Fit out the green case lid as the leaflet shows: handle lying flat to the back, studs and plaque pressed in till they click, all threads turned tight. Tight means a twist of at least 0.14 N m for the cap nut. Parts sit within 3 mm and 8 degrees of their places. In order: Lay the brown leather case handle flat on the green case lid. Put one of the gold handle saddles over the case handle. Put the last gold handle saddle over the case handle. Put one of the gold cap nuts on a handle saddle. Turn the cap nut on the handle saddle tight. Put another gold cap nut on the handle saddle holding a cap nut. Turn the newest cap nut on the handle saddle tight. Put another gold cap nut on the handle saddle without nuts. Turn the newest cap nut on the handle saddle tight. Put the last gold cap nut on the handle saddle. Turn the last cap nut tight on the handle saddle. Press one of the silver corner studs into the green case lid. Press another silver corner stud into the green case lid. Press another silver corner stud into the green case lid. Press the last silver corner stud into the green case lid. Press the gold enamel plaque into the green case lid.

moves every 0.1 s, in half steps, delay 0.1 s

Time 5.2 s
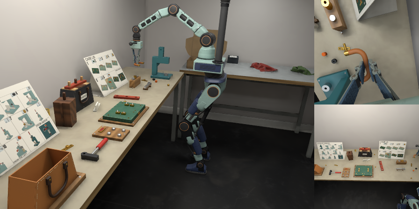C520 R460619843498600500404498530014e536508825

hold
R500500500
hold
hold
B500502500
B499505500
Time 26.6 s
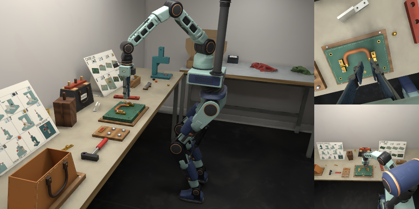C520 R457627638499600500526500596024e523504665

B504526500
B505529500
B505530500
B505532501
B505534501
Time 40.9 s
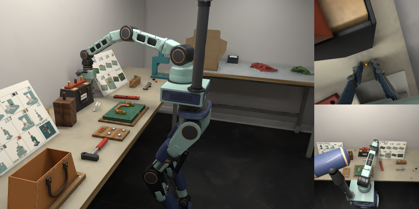C520 R389649694500600500407500538028e461541661

R500498500500500500472
hold
hold
hold
hold
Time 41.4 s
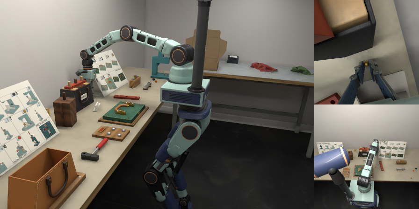C520 R389649694500600500407500538017e461541661

hold
hold
hold
R500486500
R500466500
R504436499
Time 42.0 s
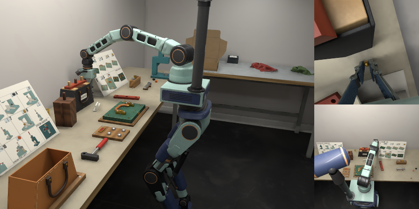C520 R389646694500600500407500538016e461540661

R513416495500498500500
R541418484499482498500
R572436475499464498500
R592464467499452498500
R603486461499446498500
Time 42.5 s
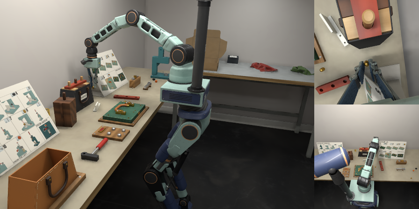C520 R400628690499600501402499520016e469519660

R605498456497446499500
R602500453497448499500
R599500446499448498500
R595500434499446498500
R587500429499446498500
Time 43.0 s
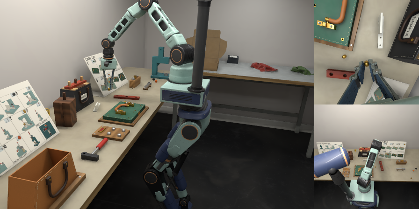C520 R428627676499600501405499469016e487498658

R583500424499448498500
R578500417499448498500
R573500417499448498500
R567506421499450498500
R559514431497456499500
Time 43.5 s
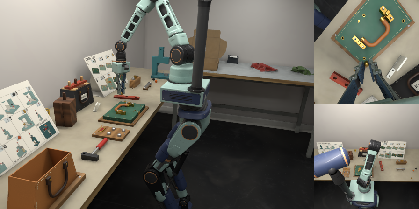C520 R450627654499600501432500427016e499486650

R537524456497474499500
R513528482
R501520497
hold
hold
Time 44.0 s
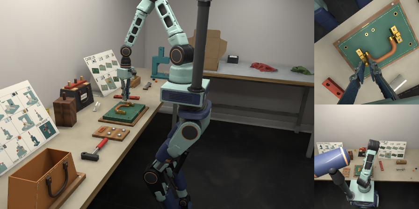C520 R456633646500600500445500416016e498486648

hold
R503508503
R507516506
R504518505
R501514502
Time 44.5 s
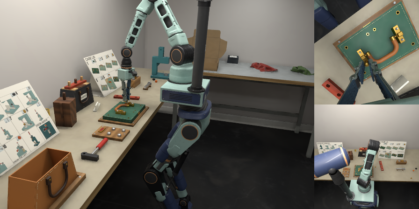C520 R457635647500600500445500417016e497486649

R500508500
hold
hold
R500500500502550499500e489496476
R500500500502600499500
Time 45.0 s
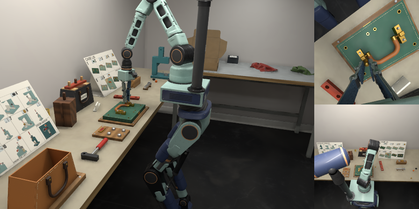C520 R457636647500600500441500419016e495488650

R500502500501618497500
R500502500501614497500
R500502500502616499500e483496460
R501502502502618499500
R501502502499616498500
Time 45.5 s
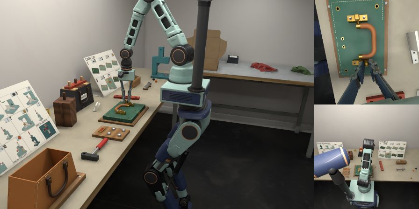C520 R457636647499600500402499518016e491486640

R501502502500616500500
R501502502502616499500e483500460
R501500502501616497500
R503500501501618497500
R503500501502618499500
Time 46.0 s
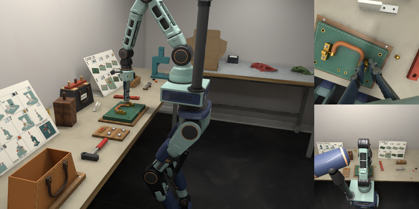C520 R457636647500600500473500596016e488486631

R502500499500616500500
R503500501500616500500
R503500501502616499500e484508457
R501500502502616499500
R500500500502618499500
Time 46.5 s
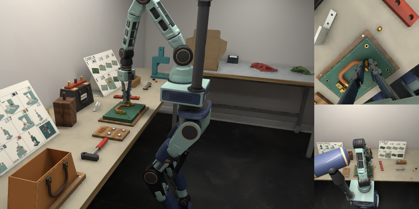C520 R457636647500600500574500567016e484487622

R501500502502618499500
R501500502502616499500
R501500502502618499500
R501500502502616499500e482518451
R501500502502616499500
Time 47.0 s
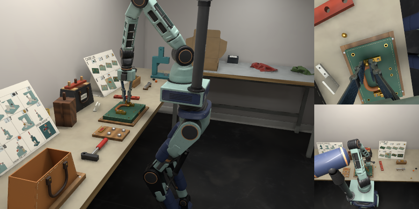C520 R457636647500600500592500461016e480490611

R501500502502616499500
R501500502502618499500
R501500502502618499500e484528451
R501500502502618499500
R501500502502618499500
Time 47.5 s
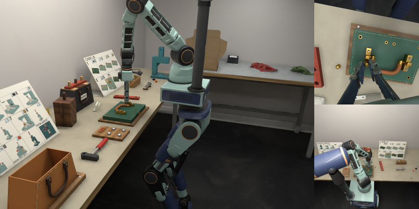C520 R457636647500600500505500400016e476496599

R501500502502608499500
R501500502502566499500
R501500502502522499500
R501500502502504499500
hold
